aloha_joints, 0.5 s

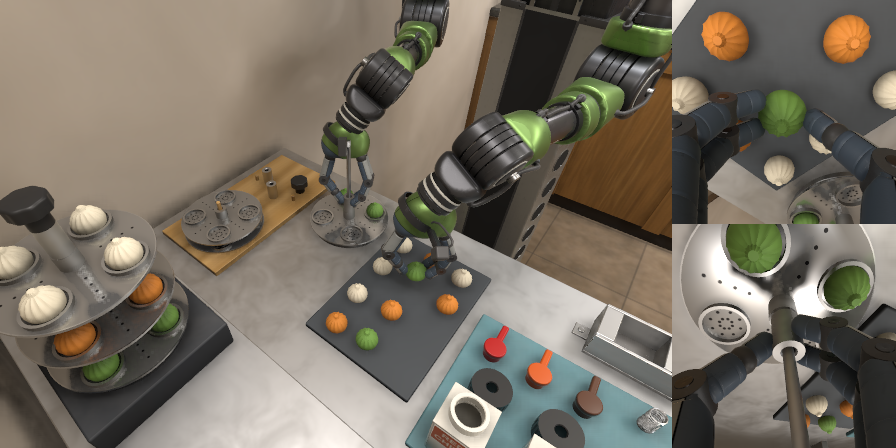R joints -30 -1 99 -34 -78 -96, 487 -39 68, 15 21 -97, -67 74 6, 10, tips 0 -14 145, 12 14 146, -12 14 146. L joints -1 0 99 25 -67 140, 518 172 67, 0 0 -100, 79 -61 0, 26, tips 0 22 145, 12 -21 146, -12 -21 147. Torso joints 762. Base. Camera 876 417 575, -44 -57 -70, -77 64 -3
[-0.018, -0.003, 1.721, 0.431, -1.163, 2.437, 0.20, 0.000, 0.022, 0.145, 0.012, -0.021, 0.146, -0.012, -0.021, 0.147, -0.520, -0.019, 1.732, -0.586, -1.365, -1.667, 0.08, 0.000, -0.014, 0.145, 0.012, 0.014, 0.146, -0.012, 0.014, 0.146, 0.762, 0.000, 0.000, 0.000]

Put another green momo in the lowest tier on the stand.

[-0.018, -0.001, 1.742, 0.425, -1.187, 2.449, 0.09, 0.000, 0.015, 0.143, 0.012, -0.015, 0.144, -0.012, -0.015, 0.145, -0.520, -0.018, 1.730, -0.586, -1.363, -1.667, 0.00, 0.000, -0.005, 0.142, 0.012, 0.005, 0.142, -0.012, 0.005, 0.143, 0.762, 0.000, 0.000, 0.000]
